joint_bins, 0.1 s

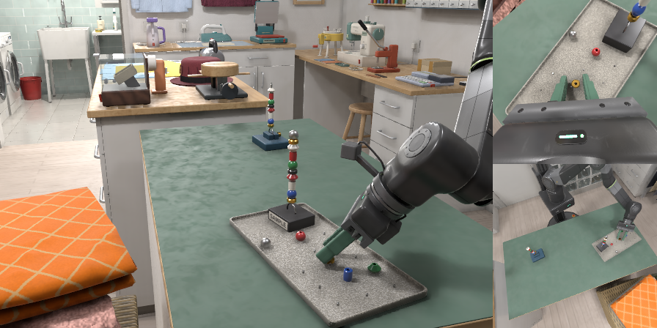R joints -33 66 63 -47 57 -67, 718 207 29, 39 -48 -79, -78 -62 0, 30. Torso joints 434. Base. Camera 1128 736 407, -42 -84 -34, -89 45 0

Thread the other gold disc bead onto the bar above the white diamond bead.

128 129 128 128 128 128 69 128 128 128 128
